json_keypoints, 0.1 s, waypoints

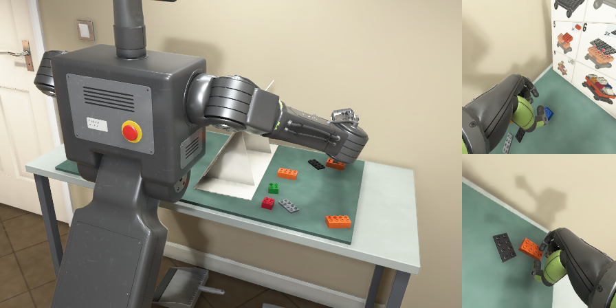R 625 -420 49, -1 -1 -100, 99 -14 0, 11, tips 17 28 106, 18 65 107, 7 43 74, -10 40 66, -21 39 60. L 571 103 129, 0 0 -100, -99 17 0, 11, tips 18 -28 106, 17 -66 108, 6 -43 74, -10 -41 66, -21 -39 60. Base. Camera -679 -489 693, 84 31 -45, 36 -93 4
{"right": {"points": [626.0, -418.8, 169.3, 610.0, -417.9, 49.4, 640.5, -422.3, 49.2], "thumb": [17.5, 28.3, 106.3], "index": [17.8, 65.2, 107.3], "middle": [6.6, 43.2, 74.2], "ring": [-9.7, 40.2, 66.1], "little": [-21.4, 38.7, 59.7]}, "left": {"points": [571.1, 102.0, 248.7, 555.7, 105.2, 128.8, 586.3, 99.8, 128.7], "thumb": [17.6, -28.4, 106.1], "index": [17.4, -65.7, 108.0], "middle": [6.4, -43.3, 74.3], "ring": [-9.9, -40.5, 65.8], "little": [-21.3, -39.0, 59.7]}, "base": [0.0, 0.0, 0.000]}

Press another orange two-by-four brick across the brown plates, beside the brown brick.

{"right": {"points": [625.8, -418.1, 169.3, 610.0, -418.0, 49.3, 640.5, -422.1, 49.3], "thumb": [17.5, 29.0, 106.4], "index": [17.8, 63.7, 107.2], "middle": [6.6, 43.5, 73.4], "ring": [-9.8, 39.4, 65.2], "little": [-21.2, 38.6, 59.7]}, "left": {"points": [571.7, 101.9, 248.5, 556.2, 105.3, 128.6, 586.3, 99.6, 128.4], "thumb": [17.6, -28.2, 106.1], "index": [18.2, -65.4, 108.1], "middle": [6.2, -43.2, 74.6], "ring": [-10.0, -40.6, 65.0], "little": [-20.7, -39.4, 58.9]}, "base": [0.1, -0.1, 0.000]}
